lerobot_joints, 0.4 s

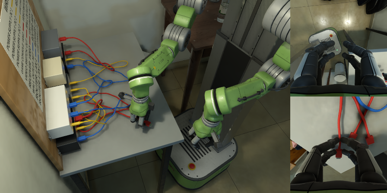R joints -29 -21 64 61 133 130 -54, 419 -14 40, 0 0 -100, -82 -58 0, 0, tips 18 -4 147, 18 12 147, -18 15 145, -18 -13 144. L joints 1 -57 56 107 130 135 -71, 278 198 50, 0 -1 -100, 94 -35 0, 20, tips 18 18 147, 18 -18 147, -18 -18 147, -18 18 147. Torso joints 706. Base. Camera 686 432 841, -34 -53 -78, -84 54 0
{"right_j1.pos": -28.6, "right_j2.pos": -21.3, "right_j3.pos": 63.6, "right_j4.pos": 61.2, "right_j5.pos": 132.9, "right_j6.pos": 130.0, "right_j7.pos": -53.6, "right_grip.pos": 0, "right_thumb_x.pos": 18.1, "right_thumb_y.pos": -4.1, "right_thumb_z.pos": 146.7, "right_index_x.pos": 18.4, "right_index_y.pos": 12.0, "right_index_z.pos": 146.9, "right_middle_x.pos": -18.4, "right_middle_y.pos": 15.2, "right_middle_z.pos": 145.5, "right_ring_x.pos": -18.4, "right_ring_y.pos": -13.3, "right_ring_z.pos": 144.3, "left_j1.pos": 0.5, "left_j2.pos": -56.6, "left_j3.pos": 55.7, "left_j4.pos": 107.1, "left_j5.pos": 130.2, "left_j6.pos": 134.7, "left_j7.pos": -71.3, "left_grip.pos": 16, "left_thumb_x.pos": 18.4, "left_thumb_y.pos": 18.1, "left_thumb_z.pos": 146.7, "left_index_x.pos": 18.4, "left_index_y.pos": -17.6, "left_index_z.pos": 146.7, "left_middle_x.pos": -18.4, "left_middle_y.pos": -17.8, "left_middle_z.pos": 146.7, "left_ring_x.pos": -18.4, "left_ring_y.pos": 17.7, "left_ring_z.pos": 146.6, "t1.pos": 706.5, "forward.pos": 0.0, "left.pos": 0.0, "turn_left.pos": 0.0}

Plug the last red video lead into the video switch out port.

{"right_j1.pos": -28.5, "right_j2.pos": -22.1, "right_j3.pos": 67.2, "right_j4.pos": 60.6, "right_j5.pos": 130.2, "right_j6.pos": 134.1, "right_j7.pos": -56.4, "right_grip.pos": 0, "right_thumb_x.pos": 18.1, "right_thumb_y.pos": 38.5, "right_thumb_z.pos": 109.8, "right_index_x.pos": 18.4, "right_index_y.pos": -44.4, "right_index_z.pos": 91.7, "right_middle_x.pos": -18.4, "right_middle_y.pos": -38.7, "right_middle_z.pos": 98.0, "right_ring_x.pos": -18.4, "right_ring_y.pos": 37.1, "right_ring_z.pos": 100.6, "left_j1.pos": 0.5, "left_j2.pos": -56.5, "left_j3.pos": 55.6, "left_j4.pos": 107.2, "left_j5.pos": 130.2, "left_j6.pos": 134.6, "left_j7.pos": -71.2, "left_grip.pos": 16, "left_thumb_x.pos": 18.4, "left_thumb_y.pos": 17.5, "left_thumb_z.pos": 146.7, "left_index_x.pos": 18.4, "left_index_y.pos": -18.3, "left_index_z.pos": 147.2, "left_middle_x.pos": -18.4, "left_middle_y.pos": -17.4, "left_middle_z.pos": 147.1, "left_ring_x.pos": -18.4, "left_ring_y.pos": 18.3, "left_ring_z.pos": 147.0, "t1.pos": 706.6, "forward.pos": 0.0, "left.pos": 0.0, "turn_left.pos": 0.0}
